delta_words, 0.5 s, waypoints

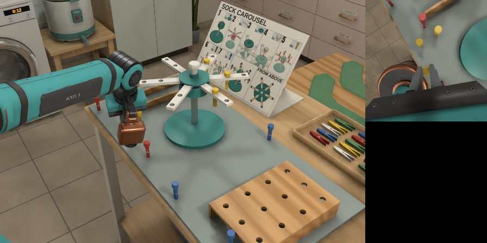R -185 709 926, -8 97 25, 95 0 30, 17. Camera 807, -2 61 79, 100 3 0

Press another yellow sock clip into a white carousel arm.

R right 105 up 166 near 18 cw 2 close 17
